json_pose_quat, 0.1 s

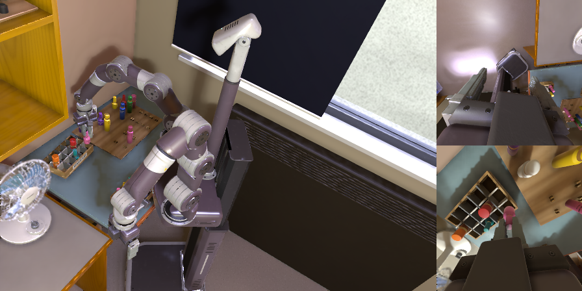R 461 -378 147, -1 0 -100, -84 -54 1, 15. L 253 332 354, 1 0 -100, 59 -81 0, 94. Base. Camera 246 931 1426, -24 -69 -69, -97 12 21
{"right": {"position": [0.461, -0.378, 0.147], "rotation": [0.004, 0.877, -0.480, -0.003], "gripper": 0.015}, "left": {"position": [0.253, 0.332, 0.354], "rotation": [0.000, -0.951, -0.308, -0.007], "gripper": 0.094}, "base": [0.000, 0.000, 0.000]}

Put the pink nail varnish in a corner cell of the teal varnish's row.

{"right": {"position": [0.465, -0.376, 0.141], "rotation": [0.002, 0.876, -0.482, 0.002], "gripper": 0.009}, "left": {"position": [0.252, 0.332, 0.355]}}
